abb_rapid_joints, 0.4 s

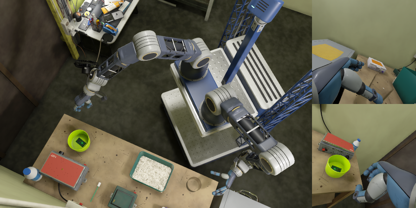R joints -5 44 -14 98 -71 -24 76, 827 -114 170, 12 19 -97, 98 10 14, 19, tips 14 18 91, 14 62 92, 5 37 62, -8 34 55. L joints 96 64 -7 131 100 86 -114, 342 456 94, 90 -33 -27, -34 -94 0, 81, tips 13 10 103, 18 -89 104, 3 -89 105, -11 -90 102. Torso joints 387. Camera 702 502 1545, -16 -35 -93, -93 36 2
T_ROB_R: MoveAbsJ [-5.3,44.1,-13.7,98.2,-71.4,-23.6,75.8], vmax, fine, tool0;
T_ROB_R: g_MoveTo 19.0;
T_ROB_R: Set_thumb [13.7,17.7,90.9];
T_ROB_R: Set_index [14.3,61.6,92.0];
T_ROB_R: Set_middle [5.1,36.9,62.2];
T_ROB_R: Set_ring [-8.5,34.0,55.4];
T_ROB_L: MoveAbsJ [96.2,64.4,-7.1,131.3,100.1,86.3,-114.1], vmax, fine, tool0;
T_ROB_L: g_MoveTo 80.6;
T_ROB_L: Set_thumb [12.6,10.3,103.3];
T_ROB_L: Set_index [17.7,-89.0,104.3];
T_ROB_L: Set_middle [3.4,-89.5,105.3];
T_ROB_L: Set_ring [-10.6,-90.1,102.1];
Set_torso [386.8];

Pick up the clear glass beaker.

T_ROB_R: MoveAbsJ [-4.2,37.3,-20.8,113.2,-50.3,-31.1,66.5], vmax, fine, tool0;
T_ROB_R: Set_thumb [13.8,17.7,90.9];
T_ROB_R: Set_index [14.3,61.6,91.9];
T_ROB_R: Set_middle [5.1,36.6,61.7];
T_ROB_R: Set_ring [-8.4,33.8,55.1];
T_ROB_L: MoveAbsJ [96.2,64.5,-7.1,131.3,100.1,86.2,-114.2], vmax, fine, tool0;
